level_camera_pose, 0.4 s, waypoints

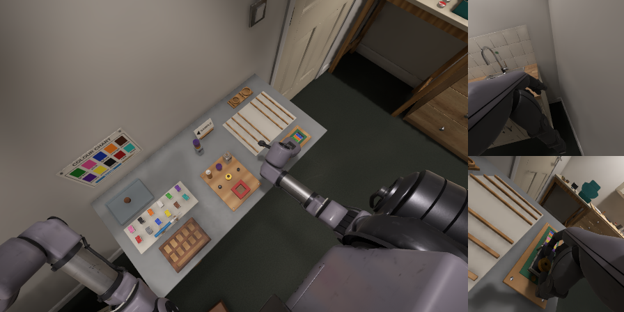R 215 854 349, 0 100 -1, 68 0 73, 20, tips 15 22 108, 23 69 110, 5 44 71, -11 40 63, -27 38 57. L -526 552 -88, -38 91 18, 61 10 79, 96, tips 15 12 123, 26 -105 124, 5 -106 125, -16 -106 122, -40 -102 103. Base. Camera 887, 0 93 36, 100 0 0
R554714337500600499568500573020t500500500i500500500m500500500r500500500l500500500 L369638228462591518561510579096t500500500i500500500m500500500r500500500l500500500 B500500500

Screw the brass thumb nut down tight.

R554713338500600500481500598018t500501500m500499503r500500502l500500502
